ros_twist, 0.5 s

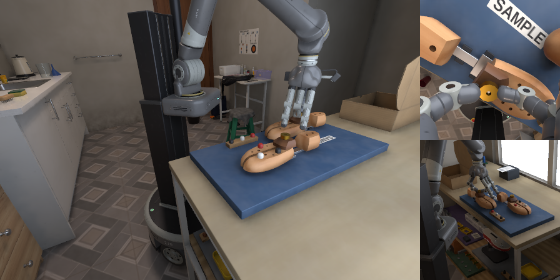R 545 -87 93, 0 0 -100, -17 -98 0, 21, tips 0 -25 158, 30 107 171, 0 19 160, -30 99 175. Base. Camera 497 -854 343, -34 83 -43, 93 36 -5

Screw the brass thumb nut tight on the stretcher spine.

twist: {linear: {x: -0.002, y: 0.001, z: 0.000}, angular: {x: -0.01, y: -0.01, z: -1.96}}
gripper: {position: 0.006}
thumb: {thumb_x: 0.000, thumb_y: 0.000, thumb_z: 0.000}
index: {index_x: 0.000, index_y: 0.000, index_z: 0.000}
middle: {middle_x: 0.000, middle_y: 0.000, middle_z: 0.000}
ring: {ring_x: 0.000, ring_y: 0.000, ring_z: 0.000}
cmd_vel: {linear: {x: 0.000, y: 0.000}, angular: {z: 0.000}}
